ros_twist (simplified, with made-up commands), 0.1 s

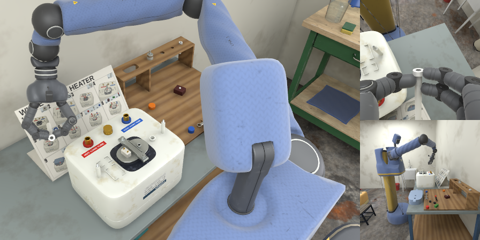R 667 42 335, -35 33 -88, 46 87 14, 7, tips 0 -17 159, 15 13 159, -15 12 160. Base. Camera -63 298 1113, 47 -54 -70, -71 -70 7

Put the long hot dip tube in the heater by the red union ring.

twist: {linear: {x: 0.009, y: -0.060, z: 0.057}, angular: {x: 0.30, y: 0.50, z: -0.37}}
gripper: {position: 0.000}
thumb: {thumb_x: 0.000, thumb_y: 0.000, thumb_z: 0.000}
index: {index_x: 0.000, index_y: 0.000, index_z: 0.000}
middle: {middle_x: 0.000, middle_y: 0.000, middle_z: 0.000}
cmd_vel: {linear: {x: 0.000, y: 0.000}, angular: {z: 0.00}}
